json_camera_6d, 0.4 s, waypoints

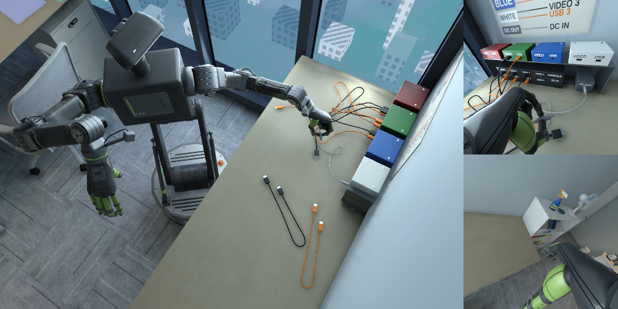R -331 114 1094, 8 44 89, 10 89 -45, 96, tips 15 -12 123, 21 106 124, 4 106 125, -13 107 122, -28 104 102. L 382 -79 1595, 10 82 56, -100 9 4, 2, tips 18 -33 107, 20 -53 109, 6 -46 62, -10 -43 56, -22 -42 51. Base. Camera 1526, -8 -44 -89
{"right": {"position": [-0.331, 0.114, 1.094], "rotation": [0.991, -0.128, -0.025, 0.103, 0.888, -0.447], "gripper": 0.096, "thumb": [0.015, -0.012, 0.123], "index": [0.021, 0.106, 0.124], "middle": [0.004, 0.106, 0.125], "ring": [-0.013, 0.107, 0.122], "little": [-0.028, 0.104, 0.102]}, "left": {"position": [0.382, -0.079, 1.595], "rotation": [0.019, 0.566, -0.824, -0.995, 0.091, 0.040], "gripper": 0.002, "thumb": [0.018, -0.033, 0.107], "index": [0.020, -0.053, 0.109], "middle": [0.006, -0.046, 0.062], "ring": [-0.010, -0.043, 0.056], "little": [-0.022, -0.042, 0.051]}, "base": [0.000, 0.000, 0.000]}

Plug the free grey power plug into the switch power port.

{"right": {"position": [-0.330, 0.114, 1.094], "rotation": [0.991, -0.129, -0.026, 0.104, 0.888, -0.447], "gripper": 0.096, "thumb": [0.015, -0.012, 0.123], "index": [0.021, 0.106, 0.124], "middle": [0.004, 0.106, 0.125], "ring": [-0.013, 0.107, 0.122], "little": [-0.028, 0.104, 0.102]}, "left": {"position": [0.414, -0.053, 1.601], "rotation": [0.312, 0.499, -0.808, -0.912, 0.395, -0.108], "gripper": 0.000, "thumb": [0.018, -0.037, 0.104], "index": [0.021, -0.044, 0.103], "middle": [0.006, -0.046, 0.062], "ring": [-0.010, -0.042, 0.057], "little": [-0.022, -0.042, 0.050]}, "base": [0.000, 0.000, 0.000]}
